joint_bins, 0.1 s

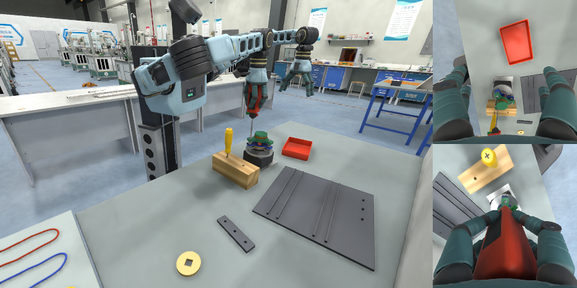R joints 109 25 -86 100 -71 98 127, 412 -37 279, 0 1 -100, -65 76 1, 16, tips 19 -15 129, 19 17 130, -19 19 131, -19 -17 130. L joints 129 32 -121 75 -57 91 15, 535 206 302, 0 0 -100, 94 -34 0, 112, tips 19 66 131, 19 -66 131, -19 -66 131, -19 66 131. Torso joints 669. Base. Camera 612 -778 476, -39 81 -44, 90 44 2

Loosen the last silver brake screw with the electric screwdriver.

128 128 128 128 128 128 128 3 128 128 128 128 128 128 128 128 128 128 128 128 128 128 128 128 128 128 128 255 128 128 128 128 128 128 128 128 128 128 128 128 128 128 128 128
